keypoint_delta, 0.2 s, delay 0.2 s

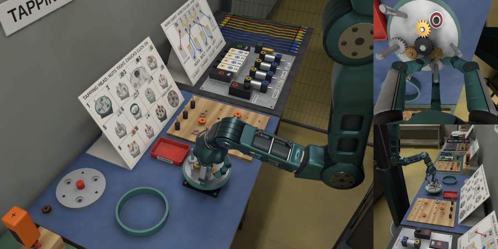R 63 778 621, 0 100 0, 57 0 -82, 34, tips 0 -25 153, 22 13 152, -22 12 152. Base. Camera 846, 0 68 73, 100 1 0

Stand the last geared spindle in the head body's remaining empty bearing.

R501433521499500505499499492t500497500i502501500m497501500 B500500500
